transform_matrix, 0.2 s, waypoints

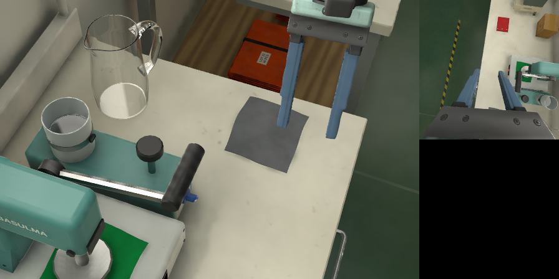R 348 309 1322, -6 49 -87, 100 6 -4, 43. Camera 316 744 1864, 19 -56 -81, -94 -35 2
matrix: -0.030 0.998 -0.060 0.348 0.867 0.056 0.495 0.309 0.497 -0.037 -0.867 1.322; gripper: 0.043

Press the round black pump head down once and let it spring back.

matrix: 0.092 0.995 0.025 0.383 0.862 -0.092 0.499 0.292 0.499 -0.025 -0.866 1.293; gripper: 0.003
